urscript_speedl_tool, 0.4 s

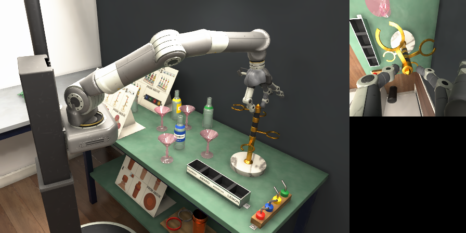R 377 558 1172, 16 99 -3, 80 -11 59, 43, tips 0 -34 176, 30 124 157, 0 32 178, -30 124 157. Base. Camera 879, 1 47 88, 100 -3 0

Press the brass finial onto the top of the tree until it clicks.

speedl(in_tool([0.084, 0.008, -0.076, 0.00, 0.00, -0.01]), a=5)
rq_move(183)
set_thumb([0.000, 0.000, 0.000])
set_index([0.000, 0.000, 0.000])
set_middle([0.000, 0.000, 0.000])
set_ring([0.000, 0.000, 0.000])
set_base([0.000, 0.000, 0.000])
